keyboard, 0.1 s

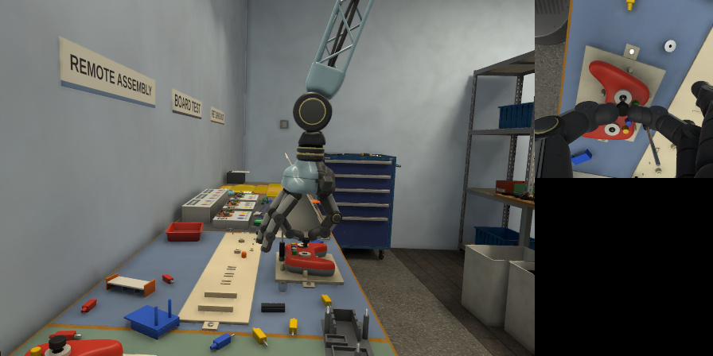R 91 221 762, -2 100 0, -98 -2 -21, 9, tips 0 -18 158, 30 96 176, 0 14 160, -30 95 176. Camera 1103, 0 11 99, 100 -3 0

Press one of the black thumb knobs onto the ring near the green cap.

> a1 f3 x9
